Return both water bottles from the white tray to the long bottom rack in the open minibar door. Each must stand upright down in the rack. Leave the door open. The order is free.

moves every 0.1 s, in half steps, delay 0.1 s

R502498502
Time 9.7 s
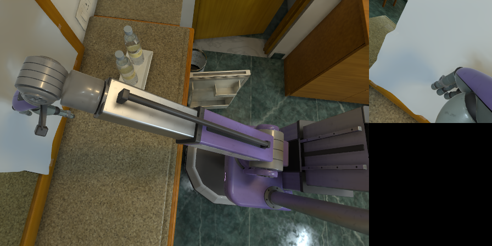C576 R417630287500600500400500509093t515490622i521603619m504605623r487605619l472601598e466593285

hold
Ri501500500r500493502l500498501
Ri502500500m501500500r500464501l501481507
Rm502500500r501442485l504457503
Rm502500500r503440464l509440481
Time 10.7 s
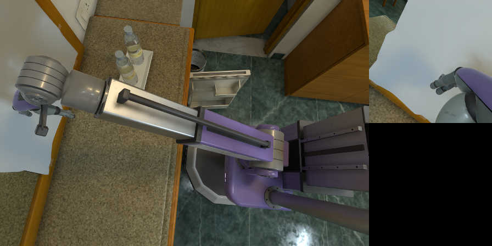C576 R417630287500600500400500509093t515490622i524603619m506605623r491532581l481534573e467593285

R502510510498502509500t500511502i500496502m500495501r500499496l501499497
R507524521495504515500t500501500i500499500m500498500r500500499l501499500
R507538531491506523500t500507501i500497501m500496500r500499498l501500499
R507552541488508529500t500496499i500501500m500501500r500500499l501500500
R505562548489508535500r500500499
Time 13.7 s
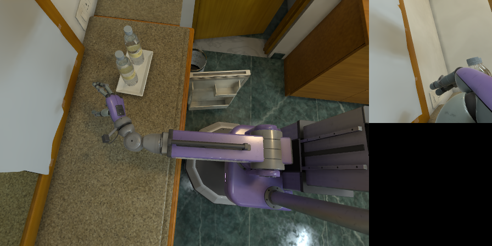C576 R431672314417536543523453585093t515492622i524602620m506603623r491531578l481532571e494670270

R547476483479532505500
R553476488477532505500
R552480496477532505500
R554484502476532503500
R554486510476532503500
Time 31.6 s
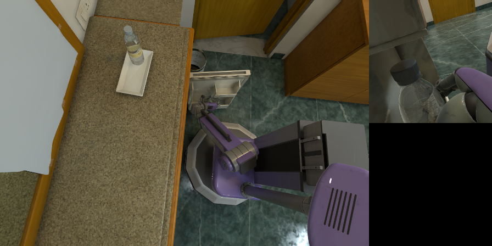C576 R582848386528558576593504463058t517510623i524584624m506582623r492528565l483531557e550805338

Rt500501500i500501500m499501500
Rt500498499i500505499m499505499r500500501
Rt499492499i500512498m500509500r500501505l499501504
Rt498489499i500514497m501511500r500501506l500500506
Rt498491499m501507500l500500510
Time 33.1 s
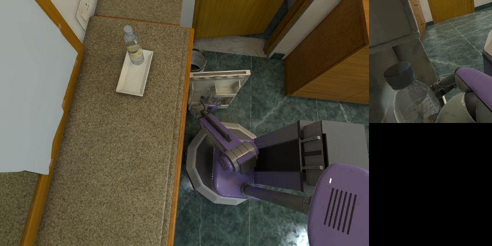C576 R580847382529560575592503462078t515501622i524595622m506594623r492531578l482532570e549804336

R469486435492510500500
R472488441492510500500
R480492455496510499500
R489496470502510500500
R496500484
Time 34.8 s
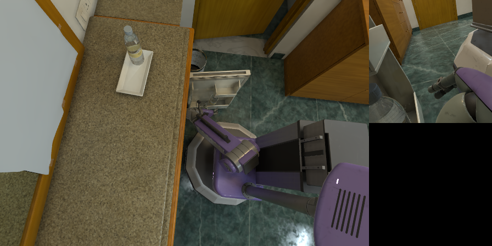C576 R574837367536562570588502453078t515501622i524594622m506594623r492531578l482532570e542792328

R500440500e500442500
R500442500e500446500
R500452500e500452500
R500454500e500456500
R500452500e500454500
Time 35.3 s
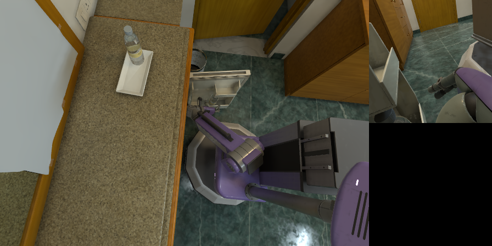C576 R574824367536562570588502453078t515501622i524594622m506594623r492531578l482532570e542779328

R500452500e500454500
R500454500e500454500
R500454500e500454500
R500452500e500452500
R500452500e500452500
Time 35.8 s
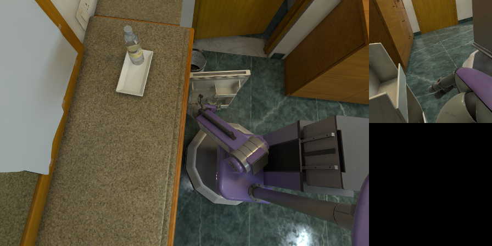C576 R574811367536562570588502453078t515501622i524594622m506594623r492531578l482532570e542767328

R500450500e500452500
R500452500e500452500
R500452500e500454500
R500452500e500454500
R500452500e500454500
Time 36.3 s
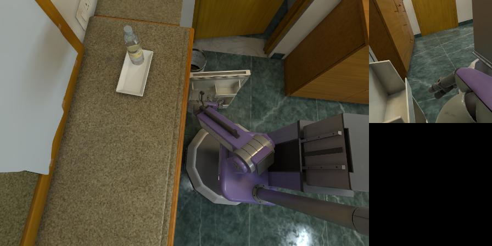C576 R574799367536562570588502453078t515501622i524594622m506594623r492531578l482532570e542754328

R500456500e500456500
R500454500e500454500
R500452500e500452500
R500450500e500452500
R500454500e500454500
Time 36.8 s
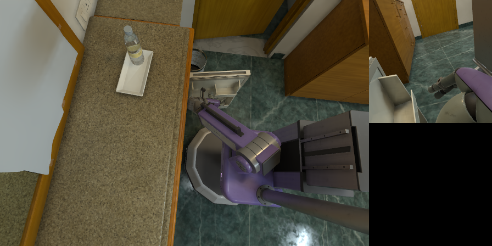C576 R574787367536562570588502453078t515501622i524594622m506594623r492531578l482532570e542742328

R500452500e500452500
R500452500e500454500
R500456500e500456500
R500464500e500464500
R500474500e498472500
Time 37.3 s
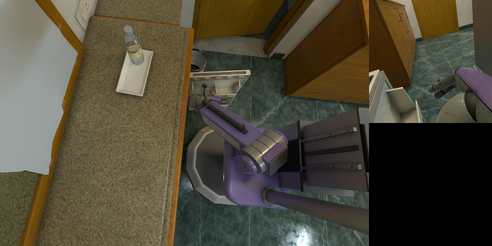C576 R574775367536562570588502453078t515501622i524594622m506594623r492531578l482532570e542731328

R498482500
R498490500
hold
hold
hold
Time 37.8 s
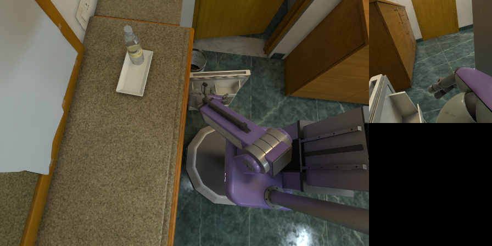C576 R574772368536562570588502453078t515501622i524594622m506594623r492531578l482532570e542728328

R505492513t500497500i500502499m500503500
R509482529500498500500t500493500i500506498m500507500
R513470550500496500500t500492500i500507498m500508500
R519460565500494500500t500494500m500506500
R522448579500494500500
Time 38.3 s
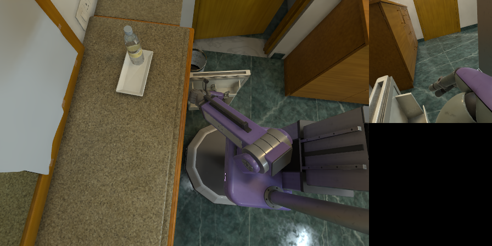C576 R576768375535562570589502454092t515494622i524600620m506601623r492531578l482532570e545724335

R523438585502492500500
R521428585502490500500
R518420580502488500500
R510412572502488498500
R502406565502486498500
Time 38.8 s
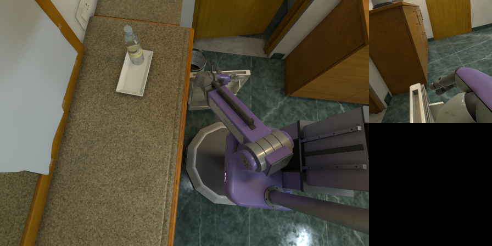C576 R581751396529563572592502461093t515492622i524601620m506603623r492531578l482532570e550709349

R488402556502484500500
R476400546502484500500
R456402532502486500500
R441408519502486498500
R425414505502484498500
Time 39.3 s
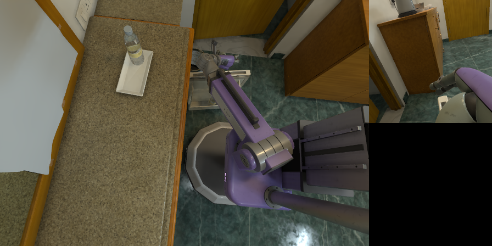C576 R575726408520563575596502473093t515492622i524601620m506603623r492532578l482532570e546690354

R417420496502484500500
R411428485502484500500
R409434479502484500500
R406436472502484500500
R406440466502484500500
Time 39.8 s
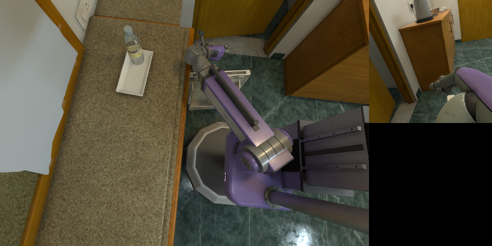C576 R553707406511562577599501486093t515492622i524601620m506603623r492532578l482532570e532675347

R407444459502484500500
R408448457500482500500
R409448453500480500500
R411450450500480500500
R412452446500480500500
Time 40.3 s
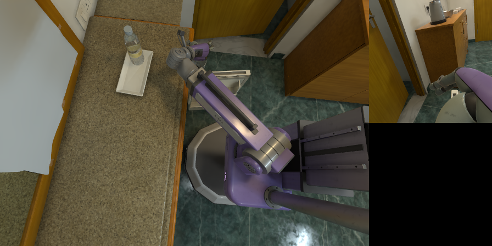C576 R529693395499562578600500501093t515492622i524601620m506603623r492532578l482532570e518665335

R410454444500478500500
R411456440500478500500
R413458440500478500500
R415458439500476500500
R414460437500476500500
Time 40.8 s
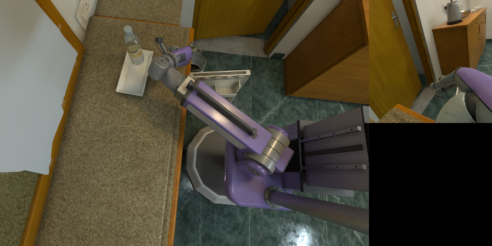C576 R506682381485563577598500519093t515492622i524601620m506603623r492532578l482532570e506656320

R414462437500476502500
R412464438500474500500
R413466442500474500500
R412470446500474500500
R419480461498478502500
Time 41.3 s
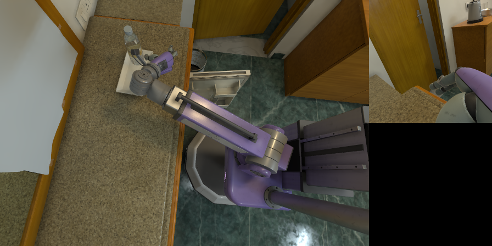C576 R483672365470563572592499539093t515492622i524601620m506603623r492532578l482532570e495648306

R431490477498482500500
R450502497500488500500
R467510509
R484508510500496502500
hold
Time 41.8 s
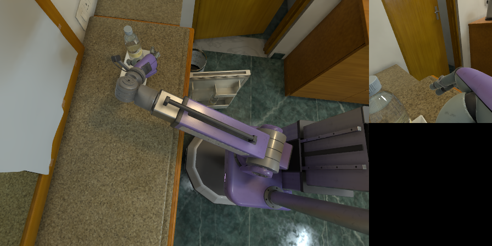C576 R469672362462563568587499549093t515492622i524601620m506603623r492532578l482532570e488648304

hold
hold
R491508516t500503500i500499500m500499500
R481518535t500506500i500496501m500495500
R468528556t500506500i500497501
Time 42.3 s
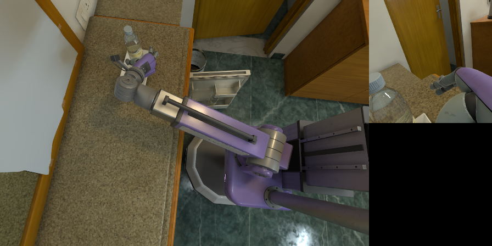C576 R467673365461563568587500550093t515494622i524601620m506602623r492532578l482532570e486649307

R462530568t500505500i500496501m500495500
R465524563t500503500i500499500m500495500
R474516549i500498501
R487506525500500500500i500498501m500498500
hold
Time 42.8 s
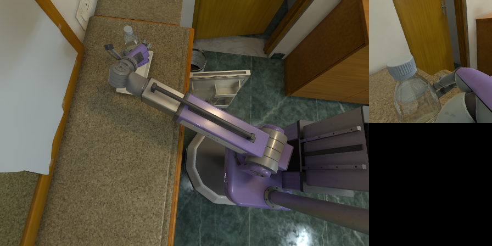C576 R459679379461563568587500550081t515500622i524596621m506595623r492532578l482532570e478654319

hold
hold
R500500500
hold
hold
hold
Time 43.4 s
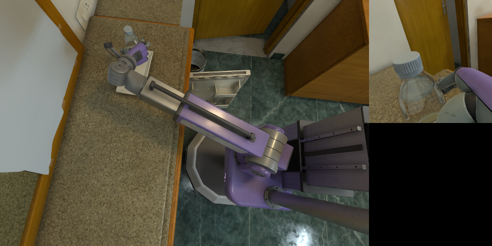C576 R459679379461563568587500550079t515500622i524594622m506594623r492532578l482532570e478654319

hold
Rt500503500i500497501m500497500
Rt500505500i500495501m500495500
Ri500495501m500495500
Rt500504500i500495501m500495500
Rt500503500i500495500m500495500
Rt500503500i500497500m500495500
Rt500503500i500497500m500495500
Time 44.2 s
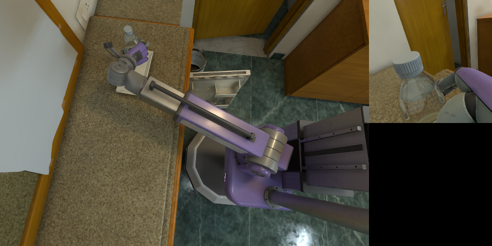C576 R459679379461563568587500550065t515507622i524586623m506586623r492532578l482532570e478654319

Rt500503500i500495500m500495500
Rt500503500m500495500
Rt500501500i500501500m500499500
Rt500514499i500495500m500494499r500499498l501500499
Rt501528495i499487500m500486497r500499496l501499496
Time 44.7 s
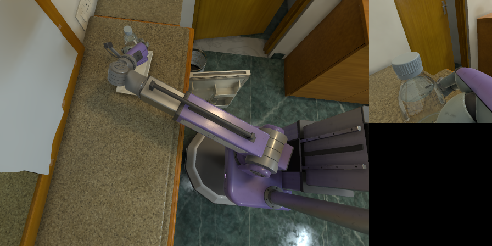C576 R459679379461563568587500550059t516509622i524584623m506582623r492531578l482532570e478654319

Rt503538490i498480499m500480495l502499496
Rr500499496l502499496
Rt503537489i499480497m499479494r500499496l501499496
Rr500499496l501499496
R502490500r500499496l501499496
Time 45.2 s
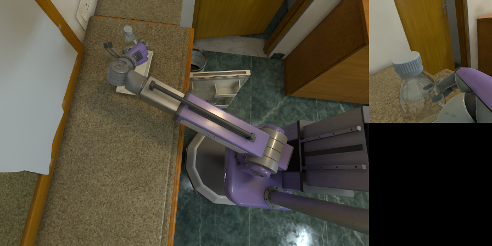C576 R459679379461563568587500550051t516513622i524580623m506580623r492530573l483531563e478654319

R502476500i498482498r500499496l501500497
R506452501500502500500r500499496l500500498
R515428503500504500500t504537488r500499496l500500498
R533418503500508500500
R553424507502512500500r500500496l500501499
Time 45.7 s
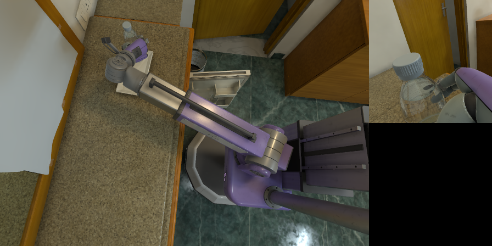C576 R461669380463563568588500548051t514514622i523580623m505580623r492528568l484530559e479643320

R574442510502518500500
R593458514500526500500
R606476515500528500500
R610492514500530500500t505536488r500500497l501500500
R612506514502530500500
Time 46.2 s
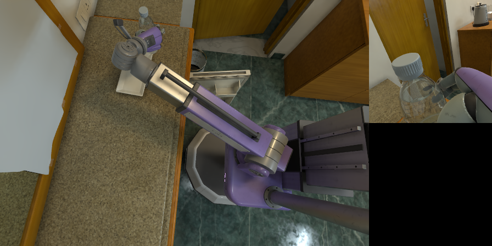C576 R483658383476563574595500531051t514514622i523580623m505580623r492528566l483531557e491636324

R612514516502532500500
R610522516500530500500
R608530515500530500500
R606536515500530500500
R604540516500530500500
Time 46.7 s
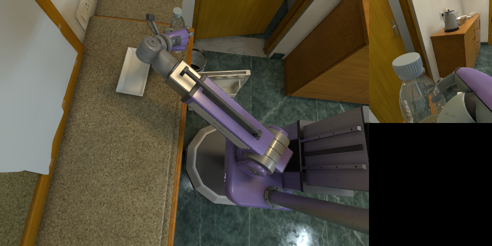C576 R511664387496563578600500505051t514514622i523580623m505580623r492528564l483531556e507643331

R604544516500530500500
R601548512500530498500
R597552513500530498500
R593558514500530500500
R593566512500528500500
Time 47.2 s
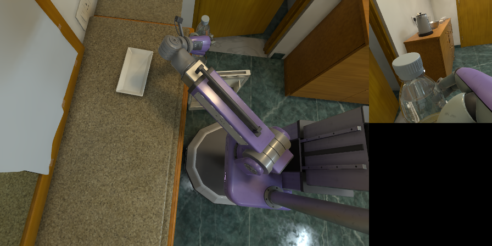C576 R538677391516562576598500480051t515514622i523580623m505580623r492528564l483531556e521654339

R588568509498528500500
R586572509498528500500
R584576508500528500500
R581578504500526500500
R578580501498526500500
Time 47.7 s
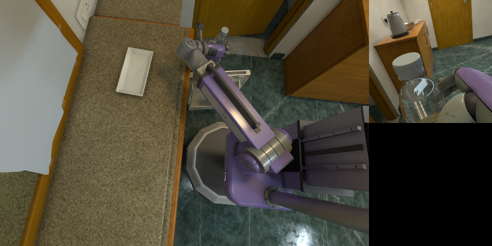C576 R561695393534562571590500457051t515514622i523580623m505580623r492528564l483531556e534669348

R575584497498524500500
R572584492500522500500
R568588485500522500500
R563590480498522500500
R554590474498520500500
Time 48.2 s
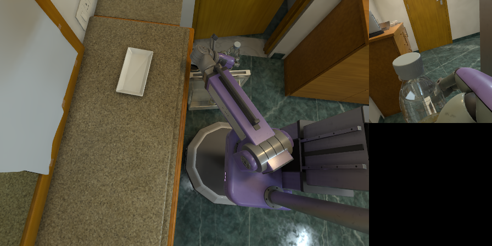C576 R580718392547562562580500440051t515514622i523580623m505580623r492528564l483531556e546688354

R543582472498516500500
R531568473500512502500
R519548477500508502500
R511526485
R505510493498502500500
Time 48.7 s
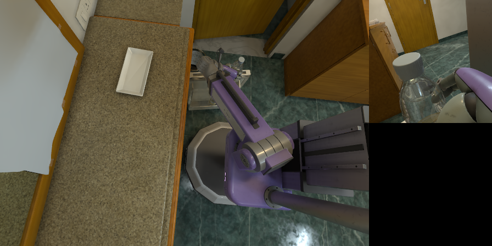C576 R590736385553562557573500431051t515514622i523580623m505580623r492528564l483531556e551700352

R500500498498502500500
hold
R500496498
hold
hold
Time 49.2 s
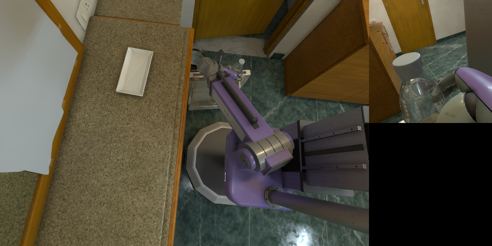C576 R590737385554563556572500431051t515514622i523580623m505580623r492528564l483531556e551700353

hold
R500496498
hold
hold
R493510495500496500500
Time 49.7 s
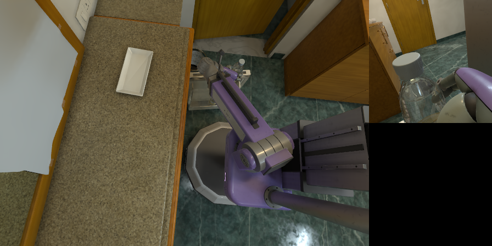C576 R590737385554563556572500431051t515514622i523580623m505580623r492528564l483531556e551700353

R488526490500490500500
R480546486500482498500
R476558485500478498500
R472562486498474498500
R471560488498474498500
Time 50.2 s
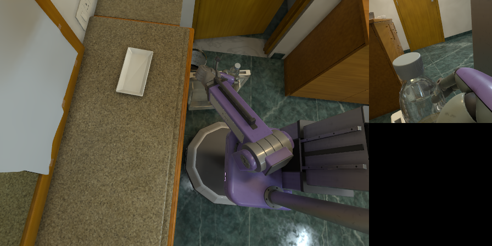C576 R586748383547562562581499441051t515514622i523580623m505580623r492528564l483531556e548711345

R468552493498474500500
R463544500497472503500
R458534505497472503500
R454528506498472502500
R454526504499472504500
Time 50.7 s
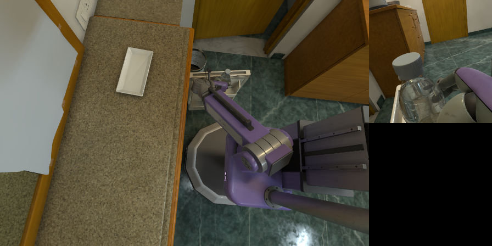C576 R576760383531564571593498462051t515514622i523580623m505580623r492528564l483531556e545720337

R455526502501472504500
R455526500501474504500
R454526498501474504500
R454526496501472504500
R458526495502472502500
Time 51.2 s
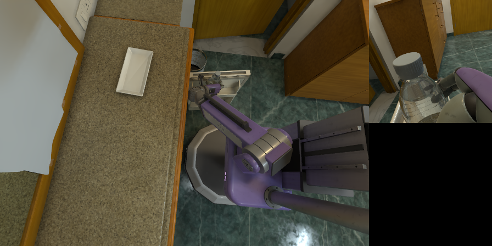C576 R563768384511564576599501485051t515514622i523580623m505580623r492528564l483531556e542725330

R466520493502478502500
R476514493500486502500
R489504496500492502500
R496500499
hold
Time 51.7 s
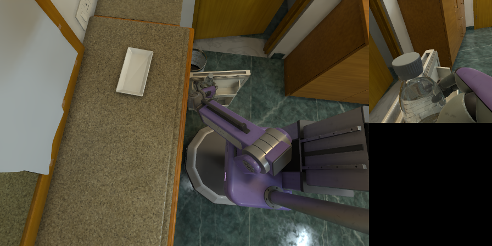C576 R556773383499562578600502500051t515514622i523580623m505580623r492528564l483531556e541728326

Rm500481495
hold
hold
R502504500
R502512500e500514500
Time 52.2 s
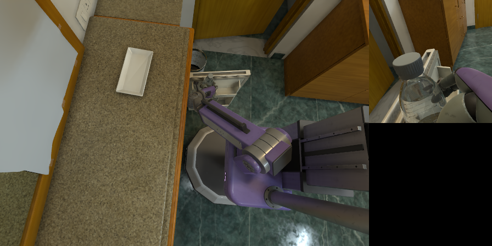C576 R556773383499562578600502500051t515514622i523580623m505580623r492528564l483531556e541729326

R500522498e500522500
R500528498e500530498
R500536498e500536500
R500544500e498544500
R500550500e500550500
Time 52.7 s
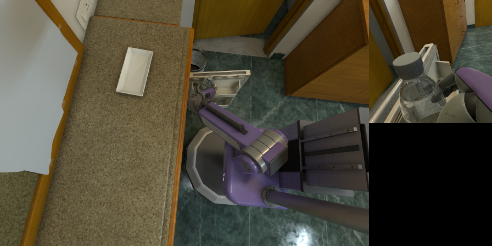C576 R556781383499563578600502500051t515514622i523580623m505580623r492528564l483531556e541738326

R500548500e498548500
R500544498e500544500
R502544498e500544500
R502544498e500544500
R500546500e500546500
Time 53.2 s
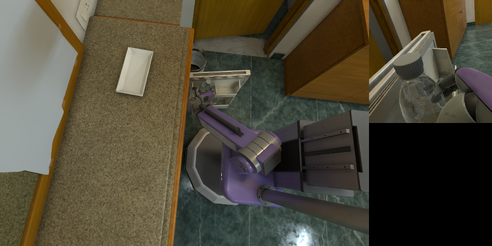C576 R556794383499562578600502500051t515514622i523580623m505580623r492528564l483531556e541751326

R500538500e500540500
R500536498e500538500
R500540498e500542498
R500546498e500546500
R500542500e500544500
